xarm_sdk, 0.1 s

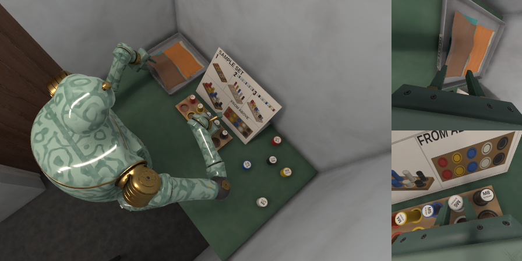R 503 -153 69, 57 -6 -82, -9 -100 1, 29. L 445 313 139, 52 -3 -85, 85 -8 52, 45. Base. Camera 149 -416 1164, 21 26 -94, 76 -66 -1
right.set_servo_cartesian([502.9, -153.3, 69.2, 179.2, -34.7, -4.9])
right.set_gripper_position(221)
left.set_servo_cartesian([445.4, 313.2, 139.5, 148.7, -0.7, 85.3])
left.set_gripper_position(346)
base.move(0.0, 0.0, 0.0)

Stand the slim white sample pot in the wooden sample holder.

right.set_servo_cartesian([503.5, -153.4, 65.3, 179.1, -34.7, -4.8])
right.set_gripper_position(196)
left.set_servo_cartesian([445.3, 313.1, 139.5, 148.7, -0.7, 85.3])
base.move(-0.1, 0.0, 0.0)
